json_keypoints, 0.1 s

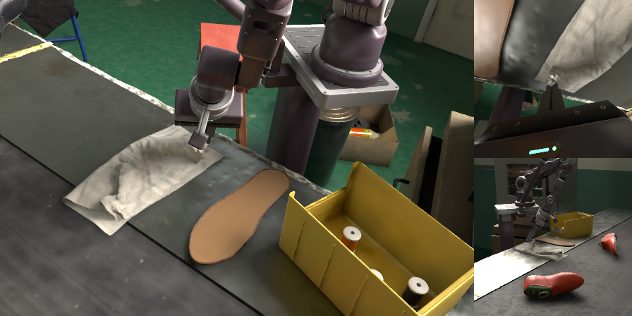R 70 -237 829, -49 12 -86, -23 -97 0, 3. Camera 756 -446 1380, -71 29 -64, 29 95 11
{"arm": {"points": [128.8, -251.1, 932.9, 72.5, -226.1, 829.3, 67.5, -248.1, 829.2]}}

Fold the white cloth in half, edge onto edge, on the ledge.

{"arm": {"points": [128.3, -250.8, 933.1, 72.8, -225.6, 829.0, 67.4, -249.2, 829.0]}}
